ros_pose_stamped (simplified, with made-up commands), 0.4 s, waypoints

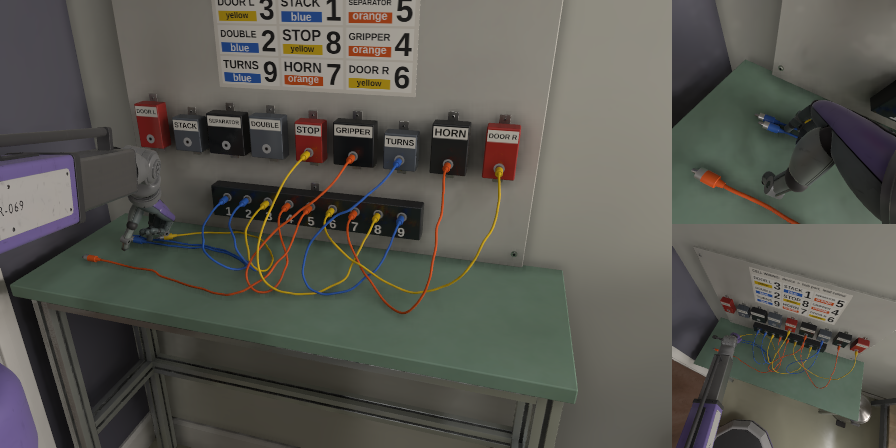R 653 425 825, -31 27 -91, 94 25 -24, 43, tips 15 5 121, 15 90 121, 6 36 86, -9 31 79, -18 32 70. Base. Camera -23 -525 1367, 76 49 -42, 53 -85 -1
pose: {position: {x: 0.6533, y: 0.4245, z: 0.8254}, orientation: {x: -0.613, y: -0.761, z: -0.010, w: 0.211}}
gripper: {position: 0.0428}
thumb: {thumb_x: 0.0153, thumb_y: 0.0051, thumb_z: 0.1211}
index: {index_x: 0.0152, index_y: 0.0897, index_z: 0.1209}
middle: {middle_x: 0.0059, middle_y: 0.0361, middle_z: 0.0865}
ring: {ring_x: -0.0088, ring_y: 0.0310, ring_z: 0.0785}
little: {little_x: -0.0181, little_y: 0.0319, little_z: 0.0700}
base: {forward: 0.0000, left: 0.0000, turn_left: 0.000}

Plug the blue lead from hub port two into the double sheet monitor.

pose: {position: {x: 0.6419, y: 0.4246, z: 0.8251}, orientation: {x: -0.613, y: -0.761, z: -0.010, w: 0.211}}
gripper: {position: 0.0429}
thumb: {thumb_x: 0.0158, thumb_y: 0.0053, thumb_z: 0.1204}
index: {index_x: 0.0152, index_y: 0.0907, index_z: 0.1220}
middle: {middle_x: 0.0060, middle_y: 0.0360, middle_z: 0.0865}
ring: {ring_x: -0.0087, ring_y: 0.0308, ring_z: 0.0773}
little: {little_x: -0.0179, little_y: 0.0322, little_z: 0.0706}
base: {forward: 0.0000, left: 0.0001, turn_left: 0.000}
